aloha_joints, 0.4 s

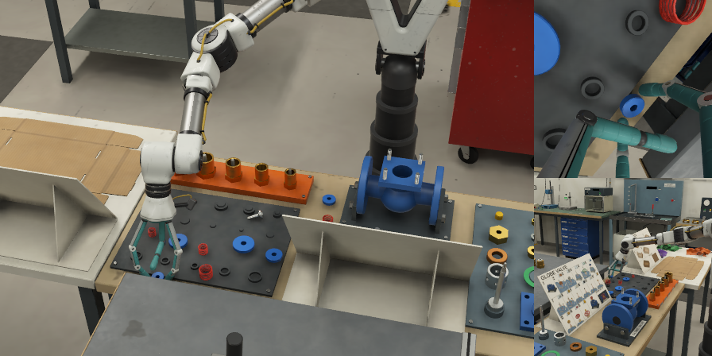R joints 63 45 -71 57 72 -56 5, 757 -483 4, 37 4 -93, 92 9 37, 61, tips 0 54 154, 25 14 199, -25 14 200. Torso joints 388. Base. Camera 2001 115 1445, -74 -19 -65, -24 97 -2
[1.093, 0.792, -1.232, 0.997, 1.259, -0.976, 0.091, 0.35, 0.000, 0.054, 0.154, 0.025, 0.014, 0.199, -0.025, 0.014, 0.200, 0.388, 0.000, 0.000, 0.000]

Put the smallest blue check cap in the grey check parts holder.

[1.087, 0.787, -1.233, 0.988, 1.255, -0.967, 0.090, 0.35, 0.000, 0.053, 0.154, 0.024, 0.014, 0.200, -0.025, 0.014, 0.200, 0.388, 0.000, 0.000, 0.000]
